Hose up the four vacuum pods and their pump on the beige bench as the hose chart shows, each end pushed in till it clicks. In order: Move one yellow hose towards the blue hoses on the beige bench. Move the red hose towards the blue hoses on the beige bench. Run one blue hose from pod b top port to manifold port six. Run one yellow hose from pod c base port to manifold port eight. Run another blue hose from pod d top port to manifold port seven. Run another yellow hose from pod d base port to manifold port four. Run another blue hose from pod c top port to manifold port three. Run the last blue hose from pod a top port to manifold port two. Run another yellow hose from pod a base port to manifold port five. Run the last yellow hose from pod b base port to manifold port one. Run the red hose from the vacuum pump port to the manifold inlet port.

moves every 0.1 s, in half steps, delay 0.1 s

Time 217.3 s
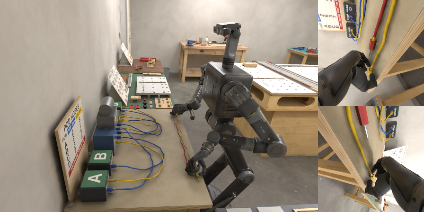C525 R542696623493572569400500491013t517527606i517567607m506544574r490540566l479539560e601633659 L556696451506572431600500508013t517472606i517433608m507456574r490459566l478461559e652652465

Rt501505500i500495500 Lt500496501i501505500
hold
Lt500496500i500505500
Ri501495500 Li500505500
Lt501498500i501505500
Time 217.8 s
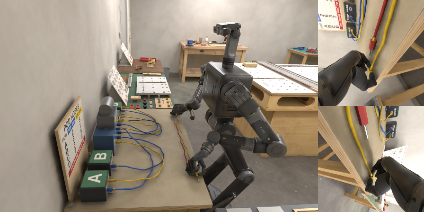C525 R542696623493572569400500491007t517531606i518563608m506543574r490540566l479539560e601633659 L556696451506572431600500508007t517469606i518438608m507456574r490459566l478461559e652652465

Rt500502500i500495500 Lt501499500i501505500
Rt501502498i501496498 Lt501493497i501508496m500500499r500500498l501500499
Rt502512494i503488493m500500498r500500497l500500498 Lt502484491i503516490m500500497r500500497l501500497
Rt503521488i504481487m500500497 Lt503477485i505521484
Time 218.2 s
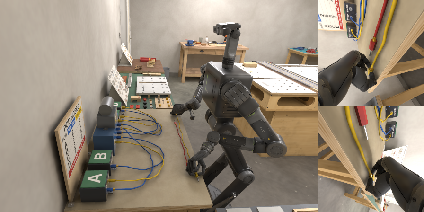C525 R542696623493572569400499491005t517532606i518560607m506543574r490540566l479539559e601633659 L556696451506572431600500508004t517468606i518440608m507456574r490459565l479461559e652652465

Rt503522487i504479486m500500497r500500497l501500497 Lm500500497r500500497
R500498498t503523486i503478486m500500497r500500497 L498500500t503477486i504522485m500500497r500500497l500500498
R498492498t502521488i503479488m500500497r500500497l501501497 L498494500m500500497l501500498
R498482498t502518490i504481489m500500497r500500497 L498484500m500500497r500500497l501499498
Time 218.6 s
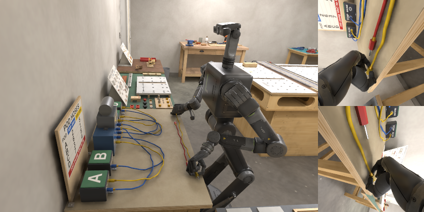C525 R542696623493572569400500491002t519535605i519559607m506544570r490540562l479539556e601633659 L556696451506572431600500508001t518465605i519441607m507456570r490460562l479461556e652652465

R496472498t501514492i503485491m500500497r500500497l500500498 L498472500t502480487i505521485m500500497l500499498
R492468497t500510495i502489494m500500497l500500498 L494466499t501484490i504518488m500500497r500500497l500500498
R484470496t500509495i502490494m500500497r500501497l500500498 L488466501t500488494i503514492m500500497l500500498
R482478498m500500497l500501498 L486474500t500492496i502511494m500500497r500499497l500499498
